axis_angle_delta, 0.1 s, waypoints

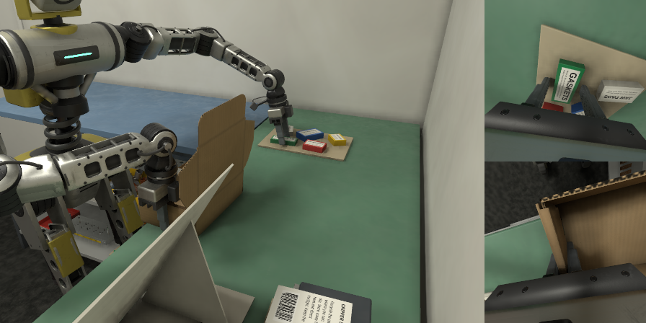R 403 -48 16, 0 0 -100, -9 100 0, 9. L 407 549 26, 23 5 -97, -21 98 0, 58. Base. Camera 916 -540 511, -48 76 -44, 85 53 0

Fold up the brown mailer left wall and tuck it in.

right position: 0.0 0.0 -0.1; rotation: 0.37 -0.90 0.23 0.1; gripper: 4.0
left position: 0.0 -0.1 0.0; gripper: 3.2
base: 0.0 0.0 0.0
